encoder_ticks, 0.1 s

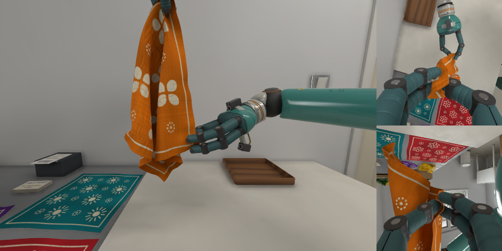R joints 69 44 -48 77 -43 77 11, 461 -12 1015, -39 86 -34, -91 -42 0, 0, tips 0 -7 146, 12 7 147, -12 6 147. L joints 131 54 -76 85 -62 89 -105, 469 41 1263, 22 -24 -95, -97 -19 -17, 0, tips 0 4 143, 12 -5 145, -12 -6 145. Torso joints 472. Base. Head 0 8. Camera 200 0 1084, 99 0 -14, 0 -100 0
2837,2547,1497,2920,1563,2924,2168,0,0,-7,146,12,7,147,-12,6,147,3538,2663,1182,3015,1342,3062,848,0,0,4,143,12,-5,145,-12,-6,145,472,0,0,2048,2049,2138

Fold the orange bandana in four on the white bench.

2837,2547,1497,2920,1563,2924,2168,0,0,-2,145,12,2,147,-12,0,147,3538,2663,1182,3015,1342,3062,848,0,0,-6,138,12,3,141,-12,2,141,472,0,0,2048,2049,2138
